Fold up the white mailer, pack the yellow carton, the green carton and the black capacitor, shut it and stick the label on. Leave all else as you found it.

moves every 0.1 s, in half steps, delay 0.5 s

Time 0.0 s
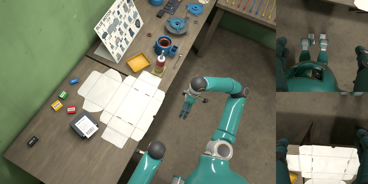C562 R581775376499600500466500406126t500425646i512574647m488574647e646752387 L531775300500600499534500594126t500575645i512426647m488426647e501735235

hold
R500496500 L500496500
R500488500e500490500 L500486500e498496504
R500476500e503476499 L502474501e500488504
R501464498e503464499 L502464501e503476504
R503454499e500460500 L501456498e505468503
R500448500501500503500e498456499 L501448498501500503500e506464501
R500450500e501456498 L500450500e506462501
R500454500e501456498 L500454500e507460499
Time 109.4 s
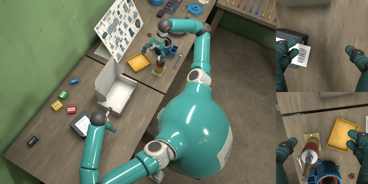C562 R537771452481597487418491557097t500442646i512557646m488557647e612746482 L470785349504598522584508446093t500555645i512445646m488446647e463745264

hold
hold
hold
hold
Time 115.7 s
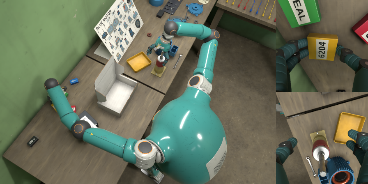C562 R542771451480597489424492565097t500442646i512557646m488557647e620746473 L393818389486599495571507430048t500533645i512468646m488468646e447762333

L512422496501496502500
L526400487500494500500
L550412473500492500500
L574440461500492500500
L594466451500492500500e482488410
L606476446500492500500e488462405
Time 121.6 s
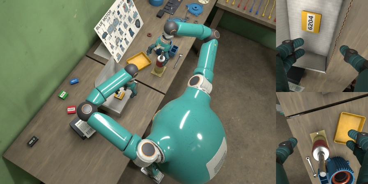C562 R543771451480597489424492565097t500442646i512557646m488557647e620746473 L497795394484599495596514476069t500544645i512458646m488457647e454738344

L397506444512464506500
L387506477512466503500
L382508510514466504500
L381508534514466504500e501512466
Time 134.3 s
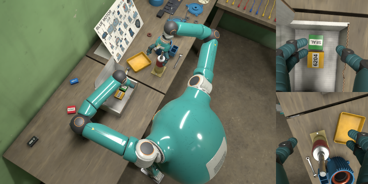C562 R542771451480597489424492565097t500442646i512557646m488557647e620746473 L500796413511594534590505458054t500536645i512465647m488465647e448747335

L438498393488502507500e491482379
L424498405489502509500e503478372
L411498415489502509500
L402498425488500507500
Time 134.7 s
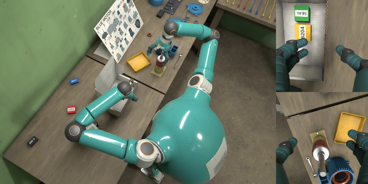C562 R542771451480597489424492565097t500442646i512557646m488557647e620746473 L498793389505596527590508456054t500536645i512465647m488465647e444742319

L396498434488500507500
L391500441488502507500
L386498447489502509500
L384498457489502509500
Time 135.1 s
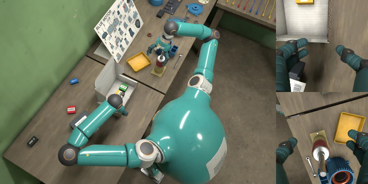C562 R543772451480597489424492565097t500442646i512557646m488557647e620746473 L482793368499598519588510454054t500536645i512465647m488465647e444739292

L382498464489502509500
L380500468489502509500
L379500471487502510500e498500501
L379500474487502510500e495500509
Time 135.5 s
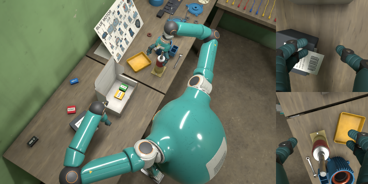C562 R543771451480597489424492565097t500442646i512557646m488557647e620746473 L458792354495599512588510453054t500536645i512465647m488465647e450737274

L377500478490500510500
L377502478490500510500
L377502478489502509500
L379504479489502509500
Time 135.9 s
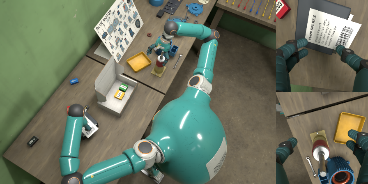C562 R543771451480597489424492565097t500442646i512557646m488557647e620746473 L432792346489599503586511451054t500536645i512465647m488465647e451738271

L379508479489502509500
L389516479489502509500
L400528480489502512500
L417546479489502512500
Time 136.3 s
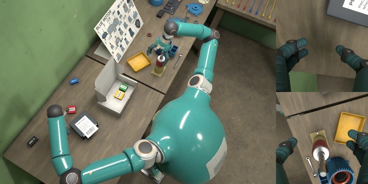C562 R542771451480597489424492565097t500442646i512557646m488557647e620746473 L406792341483599496585512449054t500536645i512465647m488465647e448740276

L434554481489502509500e492522535
L461538490e496512521
hold
hold
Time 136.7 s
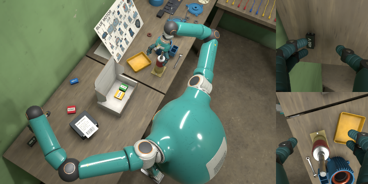C562 R542771451480597490424492565097t500442646i512557646m488557647e620746473 L381796335478597488584512447054t500536645i512465647m488465647e444744287

L500500503500500503500
hold
hold
hold
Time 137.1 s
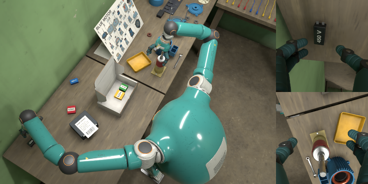C562 R542771451480597489424492565097t500442646i512557646m488557647e620747473 L372804332475595483583512446054t500536645i512465647m488465647e443747292

hold
L490520503500504500500t500498500i500502500m500502500
L481542505500506500500t500495499i500504499m500504499
L484556505500506500500t500499500i500501500m500501500
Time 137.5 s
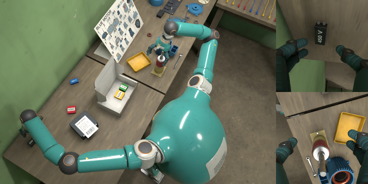C562 R542771451480597489424492565097t500442646i512557646m488557647e620746473 L372804332474595483583513446054t500536645i512465647m488465647e443747292

L492554503500506500500t500496500i500503500m500503500
L498532501t500499500
L500510500t500498500
Lt500501500i500500501m500501500
Lt500500501i500501500
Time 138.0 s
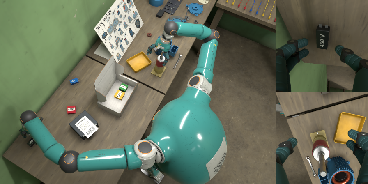C562 R542771451480597489424492565097t500442646i512557646m488557647e620747473 L369811333473595484581513443049t500533645i512467646m488467646e442751294

hold
L500504500
L500510500
L500512500
L500512500
L500512500
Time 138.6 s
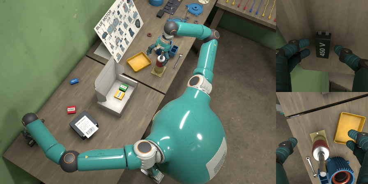C562 R542771451480597489424492565097t500442646i512557646m488557647e620746473 L369815333473595484580513442046t500532646i512469647m488469647e442753294

L500512500
L500500500t500501500
hold
hold
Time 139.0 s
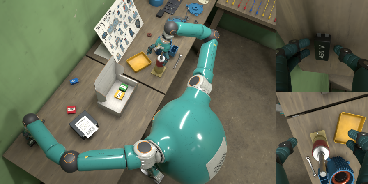C562 R542771451480597489424492565097t500442646i512557646m488557647e620747473 L369817333473595484580513442046t500532646i512469647m488469647e442754295

hold
hold
hold
L500498500t500495500i500505500m500505500
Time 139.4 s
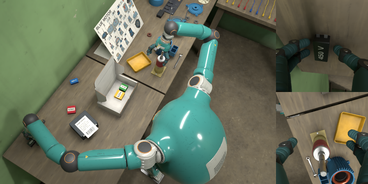C562 R542771451480597489424492565097t500442646i512557646m488557647e620747473 L369818333473595484580513442046t500532646i512469647m488469647e442754295

L500496500t500491500i500509500m500509500
Lt500488500i500512500m500512500
Lt500488500i500512500m500512500
Lt500498500i500502500m500502500
Lt500495498i500503499m500503499
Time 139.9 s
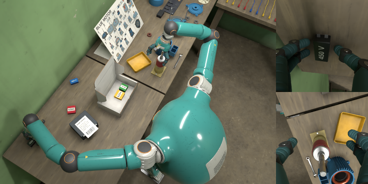C562 R543771451480597489424492565097t500442646i512557646m488557647e620747473 L369817333473595484580513442044t500531646i512470647m488469647e442754294

Lt500490495i500506497m500506497
Lt500489495i500508497m500507497
Lt500488496i500509497m500509497
Lt500489497
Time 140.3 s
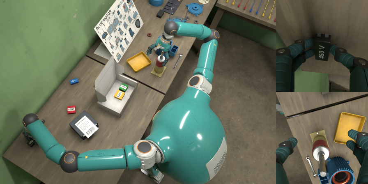C562 R543771451480597489424492565097t500442646i512557646m488557647e620746473 L369817333473595484580513442027t500523646i512479647m488478647e442754294

hold
hold
L500480500
L503454500
L515422503
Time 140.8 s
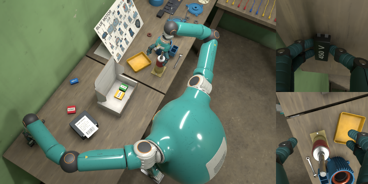C562 R543771451480597489424492565097t500442646i512557646m488557647e620747473 L369817333473595484580513442025t500521645i512479646m488479646e442754294

L533404507500498500500
L566418512500496500500
L596444518500496500500
L614468521499496498500e517470453
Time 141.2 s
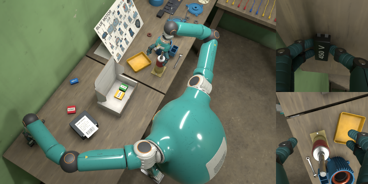C562 R542771451480597489424492565097t500442646i512557646m488557647e620747473 L369814333473595484580513442025t500521645i512479646m488479646e442752294

L624480524500496497500
L628490526500496497500
L631494526500496497500
L631498526500496497500
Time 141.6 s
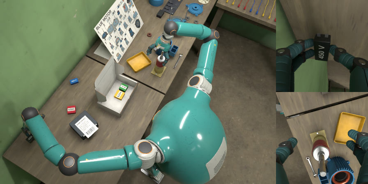C562 R543771451480597489424492565097t500442646i512557646m488557647e620747473 L380797335473595484581514443025t500521645i512479646m488479646e444745286

L630500525500496497500
L629500527500496497500
L629502530500496497500e491496530
L630502532499496498500e487492548
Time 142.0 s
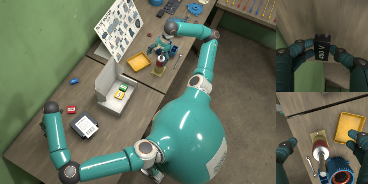C562 R543771451480597489424492565097t500442646i512557646m488557647e620746473 L406793341473595484582514445025t500521645i512479646m488479646e447740279

L629502533499496498500e486492565
L627502537500496497500e489484583
L626502543500496497500e493472597
L624502550500496497500e501466614
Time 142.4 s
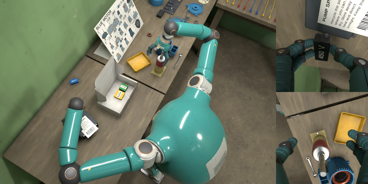C562 R543771451480597489424492565097t500442646i512557646m488557647e620746473 L434792346474595483584514447025t500521645i512479646m488479646e446740282

L617502557502496499500e515460628
L605504570500496497500e528464634
L587504584500496497500e535480631
L559506599e537500617
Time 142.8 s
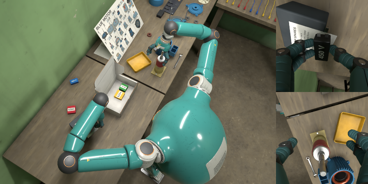C562 R542771451480597490424492565097t500442646i512557646m488557647e620747473 L461792353474595483585514449025t500521645i512479646m488479646e444736299

L525506608500496500500e534508593
L477506606500496500500e523516561
L443508592502498499500e511516530
L450508553502498499500e501510507
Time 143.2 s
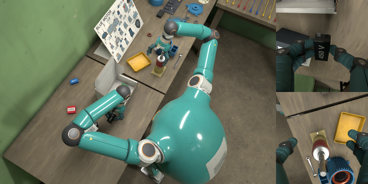C562 R543771451480597490424492565097t500442646i512557646m488557647e620746473 L485793367475595482587514452025t500521645i512479646m488479646e449729328

L478502517e498506501
hold
hold
hold
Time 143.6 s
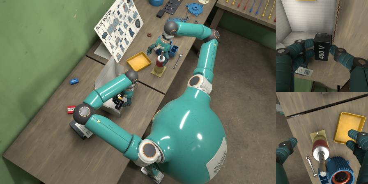C562 R543771451480597490424492565097t500442646i512557646m488557647e620747473 L487794389476595481588513454025t500521645i512479646m488479646e455732343

hold
L489528506
L483558511
L486572508
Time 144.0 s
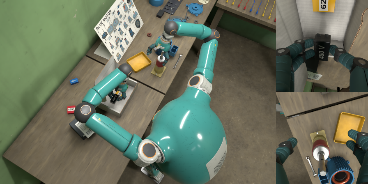C562 R543771451480597490424491565097t500442646i512557646m488557647e620746473 L483795394476595481588513455025t500521645i512479646m488479646e455732343

L491570505
L497558502
L500544500
L500528500
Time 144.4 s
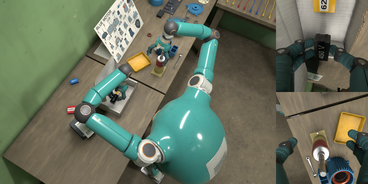C562 R543771451480597490424492565097t500442646i512557646m488557647e620746473 L481799394476595481588513455025t500521645i512479646m488479646e454736344

L500520500t500492497i500507498m500506499
Lt500497499i500502499m500502499
Lt500501500i500499500m500499500
Lt500502500i500498500m500498500
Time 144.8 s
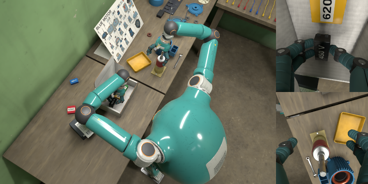C562 R542771451480597489424492565097t500442646i512557646m488557647e620746473 L480813395476595481588513455025t500521645i512479646m488479646e453744345

Lt500503500i500497500m500497500
L500500500t500504500i500496500m500496500
Li500497500m500497500
hold
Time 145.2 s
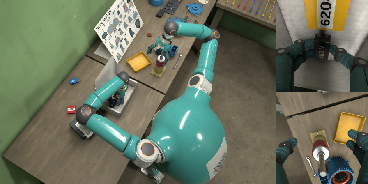C562 R542771451480597489424492565097t500442646i512557646m488557647e620746473 L480816395476595481588513455026t500522645i512479646m488478646e453745345

Lt500501500
Lt500501500
hold
hold
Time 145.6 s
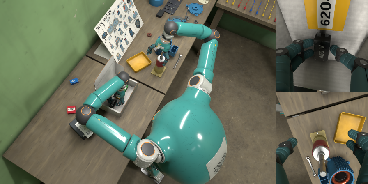C562 R542771451480597489424492565097t500442646i512557646m488557647e620746473 L480816395476595481588513455033t500525646i512475646m488475646e453745345

L502460503e503468498
L508420507
L512406508506500498500
L515420503514500492500
L527440499537500478500
L537462496553500468500
L526482494540500476500
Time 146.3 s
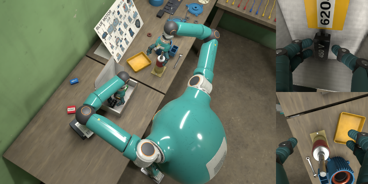C562 R542771451480597489424492565097t500442646i512557646m488557647e620746473 L480810396476595482588513455036t500527646i512474647m488474646e454739345

L510494497515500490500
hold
hold
hold
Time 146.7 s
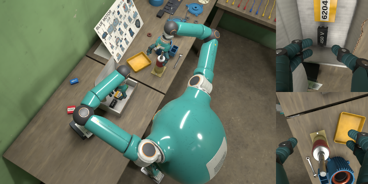C562 R543771452480597489424492565097t500442646i512557646m488557647e620746473 L485795397487599500590512457036t500527646i512474647m488474646e449735333

hold
R500494500 L500496500
R500482500e497486500 L498482501501500502500e500498500
R502464499501500502500e502470496 L498462501e503492498
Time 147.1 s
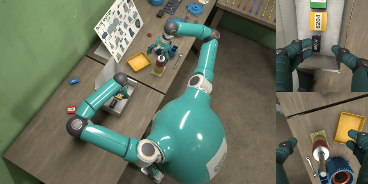C562 R543771452480597489424492565097t500442646i512557646m488557647e620746473 L488793397494599513590511459036t500527646i512474647m488474646e447736329

R502448499e503454495 L500448500501500502500e506480498
R502440499501500502500e499452496 L502440499501500502500e509474498
R502448499501500502500e499458496 L502448499e510474497
R502454499e501458494 L500454500e513468494
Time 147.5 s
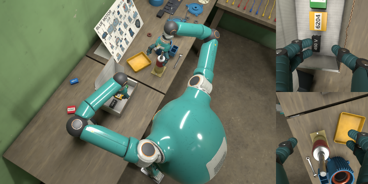C562 R543770451480597489424492565097t500442646i512557646m488557647e620745473 L488793397494599512590511459036t500527646i512474647m488474646e447736329

R500454500e502456493 L500454500501500502500e515462490
R500458500e501458492 L500458500e517464489
R500462500e503462490 L500462500e520470489
R498468501e501464489 L500468500499500498500e521476488
